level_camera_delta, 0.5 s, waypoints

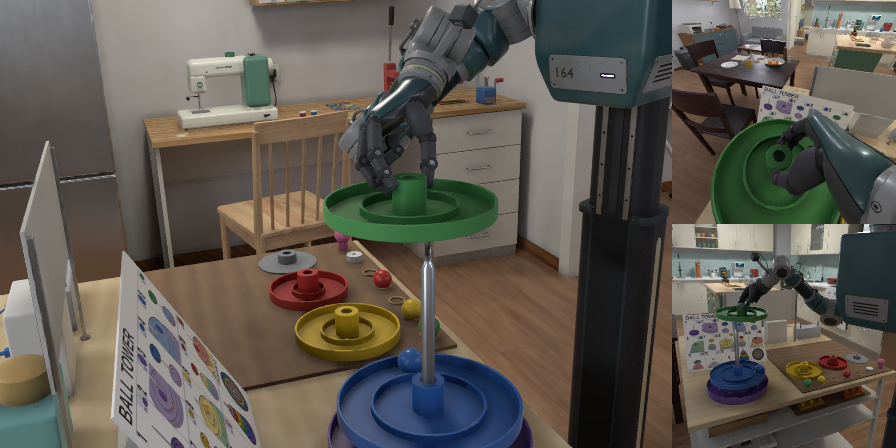R 76 243 862, 17 83 -54, -95 -1 -31, 33, tips 15 23 124, 23 70 125, 6 71 125, -10 43 56, -22 42 51. Base. Camera 616, -1 33 95, 100 5 0

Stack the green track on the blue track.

R520506473500497500486t502527492i498485496m500486495r500500500l501499500 B500500500
